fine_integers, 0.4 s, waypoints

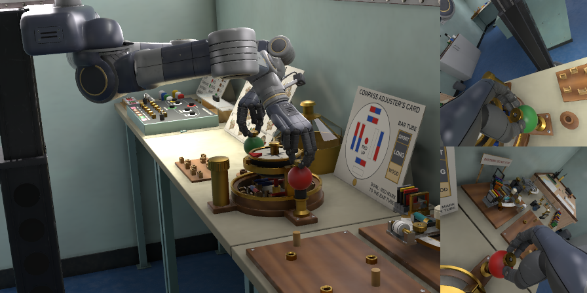R 498 -254 150, 0 -1 -100, 32 -95 1, 25, tips 17 27 124, 25 66 126, 5 67 125, -10 43 56, -22 42 51. L 493 64 151, 0 0 -100, 90 44 0, 25, tips 18 -26 124, 23 -66 125, 5 -66 125, -10 -43 56, -22 -42 51. Base. Camera -52 -1599 588, 25 93 -26, 96 -28 -6
49755,-25382,14999,30932,5129,-32,2461,1654,2679,12427,2469,6617,12568,505,6665,12541,-1004,4259,5580,-2199,4191,5106,49327,6350,15104,16631,26608,-28,2467,1810,-2623,12415,2335,-6595,12545,534,-6586,12500,-1006,-4267,5596,-2175,-4151,5086,0,0,0

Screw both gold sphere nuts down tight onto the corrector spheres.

49971,-25334,14937,28597,12877,-48,3272,1552,2221,12428,2368,7109,12566,555,7009,12540,-997,4084,6271,-2124,4000,5706,49425,6218,14917,9136,30061,-4,3196,1580,-2340,12411,2344,-7019,12541,634,-7051,12506,-1003,-4094,6293,-2137,-3986,5715,9,-1,2
